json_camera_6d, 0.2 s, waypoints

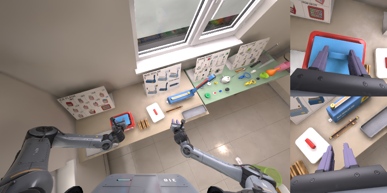R 261 216 846, 11 -31 95, 99 16 -6, 26. L -206 202 801, -19 -20 96, 94 -31 12, 50. Base. Head 0 69. Camera 1074, 0 -36 -93
{"right": {"position": [0.261, 0.216, 0.846], "rotation": [0.130, -0.938, -0.320, 0.985, 0.158, -0.063], "gripper": 0.026}, "left": {"position": [-0.206, 0.202, 0.801], "rotation": [-0.277, -0.929, -0.244, 0.943, -0.312, 0.119], "gripper": 0.050}, "base": [0.000, 0.000, 0.000], "head": [0.001, 1.199]}

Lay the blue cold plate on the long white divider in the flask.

{"right": {"position": [0.261, 0.216, 0.846], "rotation": [0.130, -0.938, -0.320, 0.985, 0.158, -0.063], "gripper": 0.026}, "left": {"position": [-0.206, 0.209, 0.817], "rotation": [-0.279, -0.929, -0.244, 0.942, -0.314, 0.120], "gripper": 0.040}, "base": [0.000, 0.000, 0.000], "head": [0.002, 1.199]}
